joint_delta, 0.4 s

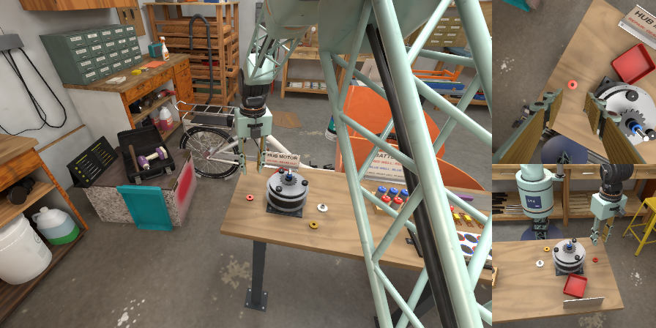R joints -34 40 90 0 50 3, 727 474 181, 1 0 -100, 52 -85 0, 48. Torso joints 148. Base. Camera 61 242 732, 74 29 -60, 36 -93 0

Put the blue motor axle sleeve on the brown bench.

R541453494501560458500 B500500500
